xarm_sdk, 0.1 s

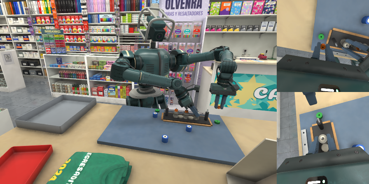R 488 66 67, 34 54 -77, 85 -53 0, 27. L 541 157 120, 0 0 -100, -53 -85 0, 17. Base. Camera 1043 -482 454, -88 32 -35, 34 94 1
right.set_servo_cartesian([488.5, 66.1, 66.9, 179.8, -39.9, 58.4])
right.set_gripper_position(207)
left.set_servo_cartesian([541.5, 157.2, 119.6, -179.9, 0.3, -32.0])
left.set_gripper_position(130)
base.move(0.0, 0.0, 0.0)

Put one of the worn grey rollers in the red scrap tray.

right.set_servo_cartesian([488.9, 65.1, 87.3, 179.6, -40.0, 58.4])
right.set_gripper_position(0)
left.set_servo_cartesian([541.4, 157.1, 119.8, -179.9, 0.3, -32.0])
left.set_gripper_position(0)
base.move(0.0, 0.1, 0.0)
